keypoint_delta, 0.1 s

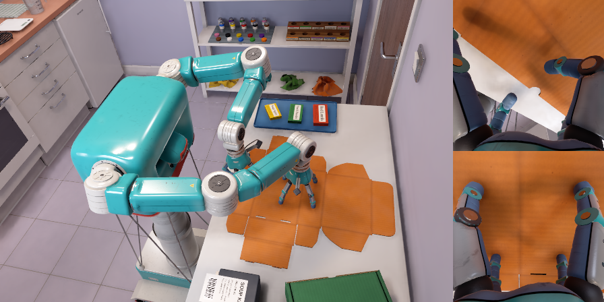R 141 962 739, 0 100 0, -53 0 85, 126, tips 0 -73 123, 74 0 123, 0 74 123, -74 0 123. L -46 954 813, 9 100 -2, 96 -9 -27, 52, tips 0 34 115, 96 0 109, 0 -32 114, -93 0 111. Base. Camera 973, -8 71 70, 99 11 0

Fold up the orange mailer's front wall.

R499512501497501507504501494t500508503i487500505m500492504r504500502 L502513500495500501505499499t500497497i501500499m500503498r498500498 B500500500
